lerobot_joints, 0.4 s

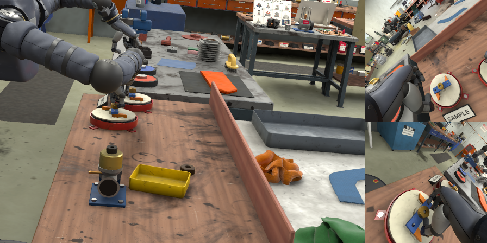R joints 75 21 -87 102 95 -59 -36, 401 69 62, 1 0 -100, -34 94 -1, 22, tips 10 20 107, 17 71 107, 6 43 74, -10 40 66, -22 39 60. L joints 123 84 -111 139 69 -75 60, 422 300 202, 0 0 -100, -100 -4 0, 21, tips 17 -22 106, 17 -72 108, 6 -44 74, -10 -40 66, -22 -39 59. Torso joints 704. Camera 432 -1892 635, 10 95 -29, 99 -7 11
{"right_j1.pos": 74.7, "right_j2.pos": 21.2, "right_j3.pos": -87.1, "right_j4.pos": 101.6, "right_j5.pos": 95.4, "right_j6.pos": -58.8, "right_j7.pos": -35.7, "right_grip.pos": 23, "right_thumb_x.pos": 10.0, "right_thumb_y.pos": 19.6, "right_thumb_z.pos": 106.9, "right_index_x.pos": 16.8, "right_index_y.pos": 70.5, "right_index_z.pos": 107.3, "right_middle_x.pos": 6.3, "right_middle_y.pos": 43.4, "right_middle_z.pos": 74.4, "right_ring_x.pos": -9.7, "right_ring_y.pos": 39.9, "right_ring_z.pos": 65.6, "right_little_x.pos": -21.6, "right_little_y.pos": 38.7, "right_little_z.pos": 59.7, "left_j1.pos": 122.5, "left_j2.pos": 83.6, "left_j3.pos": -111.1, "left_j4.pos": 138.6, "left_j5.pos": 69.0, "left_j6.pos": -74.9, "left_j7.pos": 59.8, "left_grip.pos": 22, "left_thumb_x.pos": 16.8, "left_thumb_y.pos": -21.9, "left_thumb_z.pos": 106.5, "left_index_x.pos": 16.7, "left_index_y.pos": -72.3, "left_index_z.pos": 107.6, "left_middle_x.pos": 6.4, "left_middle_y.pos": -43.7, "left_middle_z.pos": 74.2, "left_ring_x.pos": -9.7, "left_ring_y.pos": -39.9, "left_ring_z.pos": 66.0, "left_little_x.pos": -21.5, "left_little_y.pos": -39.4, "left_little_z.pos": 59.4, "t1.pos": 703.9}

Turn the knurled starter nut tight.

{"right_j1.pos": 74.5, "right_j2.pos": 25.9, "right_j3.pos": -87.5, "right_j4.pos": 104.1, "right_j5.pos": 97.6, "right_j6.pos": -58.7, "right_j7.pos": -38.5, "right_grip.pos": 19, "right_thumb_x.pos": 17.9, "right_thumb_y.pos": 23.1, "right_thumb_z.pos": 106.5, "right_index_x.pos": 16.9, "right_index_y.pos": 70.6, "right_index_z.pos": 107.2, "right_middle_x.pos": 6.3, "right_middle_y.pos": 43.5, "right_middle_z.pos": 73.7, "right_ring_x.pos": -9.7, "right_ring_y.pos": 39.9, "right_ring_z.pos": 65.5, "right_little_x.pos": -21.5, "right_little_y.pos": 38.6, "right_little_z.pos": 59.7, "left_j1.pos": 122.3, "left_j2.pos": 83.1, "left_j3.pos": -111.2, "left_j4.pos": 138.3, "left_j5.pos": 68.9, "left_j6.pos": -74.8, "left_j7.pos": 60.0, "left_grip.pos": 22, "left_thumb_x.pos": 16.0, "left_thumb_y.pos": -21.6, "left_thumb_z.pos": 106.9, "left_index_x.pos": 16.3, "left_index_y.pos": -72.9, "left_index_z.pos": 107.7, "left_middle_x.pos": 6.5, "left_middle_y.pos": -43.8, "left_middle_z.pos": 73.7, "left_ring_x.pos": -9.7, "left_ring_y.pos": -39.9, "left_ring_z.pos": 65.8, "left_little_x.pos": -20.9, "left_little_y.pos": -39.5, "left_little_z.pos": 58.8, "t1.pos": 703.9}
